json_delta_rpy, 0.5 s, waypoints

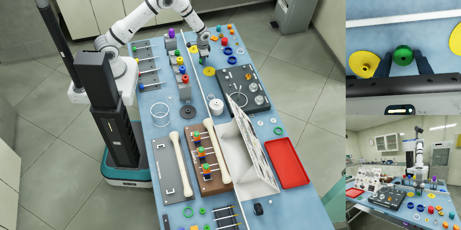R 304 -496 15, 0 0 -100, 96 29 0, 47. Base. Camera -1108 -520 1466, 56 10 -82, 10 -99 -5

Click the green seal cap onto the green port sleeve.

{"arm": {"position": {"x": -0.3, "y": 0.0, "z": 12.1}, "grip": 0.00}, "base": {"forward": 0.1, "left": 0.0, "turn_left": 0.0}}
